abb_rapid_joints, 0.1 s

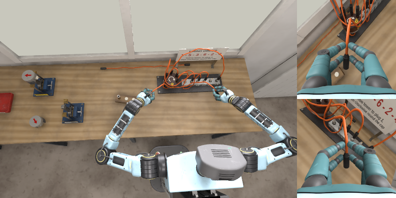R joints 24 80 -36 125 59 -39 92, 515 -254 183, 67 33 -66, 62 -74 26, 3, tips 18 -10 132, 19 9 132, -19 12 131, -19 -14 131. L joints 14 59 -14 125 66 -59 73, 509 200 210, 59 -48 -65, -75 -63 -22, 3, tips 18 11 133, 19 -9 132, -19 -13 130, -19 13 131. Torso joints 769. Base. Camera 114 255 1306, 31 -4 -95, -6 -100 2
T_ROB_R: MoveAbsJ [23.8,80.1,-35.9,125.0,58.9,-39.1,92.2], vmax, fine, tool0;
T_ROB_R: g_MoveTo 3.5;
T_ROB_R: Set_thumb [18.2,-10.4,132.2];
T_ROB_R: Set_index [18.6,9.2,132.5];
T_ROB_R: Set_middle [-18.6,12.3,130.6];
T_ROB_R: Set_ring [-18.6,-13.8,130.7];
T_ROB_L: MoveAbsJ [13.5,58.9,-13.7,125.0,65.8,-58.8,73.0], vmax, fine, tool0;
T_ROB_L: g_MoveTo 3.4;
T_ROB_L: Set_thumb [18.4,10.9,132.5];
T_ROB_L: Set_index [18.6,-8.8,132.2];
T_ROB_L: Set_middle [-18.6,-13.4,130.4];
T_ROB_L: Set_ring [-18.6,12.7,130.7];
Set_torso [769.0];
Set_base [0.0,0.0,0.0];

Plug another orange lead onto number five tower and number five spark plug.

T_ROB_R: MoveAbsJ [17.9,77.4,-35.2,121.2,40.9,-27.5,108.7], vmax, fine, tool0;
T_ROB_R: g_MoveTo 0.0;
T_ROB_R: Set_thumb [18.3,28.3,102.4];
T_ROB_R: Set_index [18.6,-40.5,81.6];
T_ROB_R: Set_middle [-18.6,-34.6,87.8];
T_ROB_R: Set_ring [-18.6,33.5,87.9];
T_ROB_L: MoveAbsJ [13.5,49.2,-17.9,124.2,52.9,-52.0,80.5], vmax, fine, tool0;
T_ROB_L: g_MoveTo 0.0;
T_ROB_L: Set_thumb [18.4,-29.0,101.6];
T_ROB_L: Set_index [18.6,40.7,81.5];
T_ROB_L: Set_middle [-18.6,33.9,87.6];
T_ROB_L: Set_ring [-18.6,-35.2,86.9];
